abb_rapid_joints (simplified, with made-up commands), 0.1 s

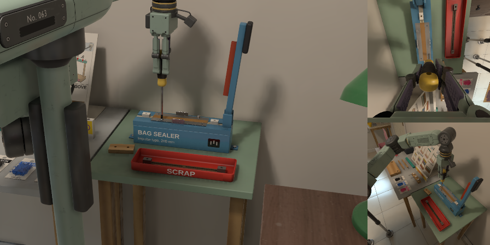R joints -41 107 74 91 73 104 32, 734 -64 240, 1 1 -100, -100 -5 -1, 30. Torso joints 612. Base. Camera -449 -498 642, 87 27 -41, 31 -95 3
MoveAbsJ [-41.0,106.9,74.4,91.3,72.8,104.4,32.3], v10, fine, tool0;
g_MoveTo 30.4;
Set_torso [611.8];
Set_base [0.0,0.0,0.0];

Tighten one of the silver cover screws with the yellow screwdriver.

MoveAbsJ [-41.3,106.7,74.5,91.5,72.5,104.2,58.9], v20, fine, tool0;
g_MoveTo 0.8;
